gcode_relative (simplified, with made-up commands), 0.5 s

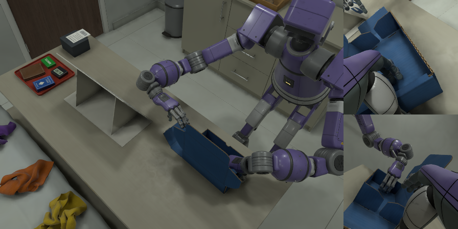R 530 -209 103, 1 55 -84, 1 84 55, 96, tips 15 -12 123, 21 106 124, 4 106 126, -12 107 121. L 506 97 22, 0 11 -99, -6 99 11, 70, tips 15 -4 125, 21 -89 125, 4 -90 125, -12 -90 122. Base. Camera 1121 340 1121, -45 -45 -77, -73 69 3

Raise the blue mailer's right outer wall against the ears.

T1 G91 G1 X-0.1 Y3.2 Z-24.5 A0.0 B0.0 C0.0 S95.5
T2 G91 G1 X0.0 Y0.0 Z0.0 A0.0 B0.0 C0.0 S74.9
T2 M100 (index) 0.0 -1.3 -0.4
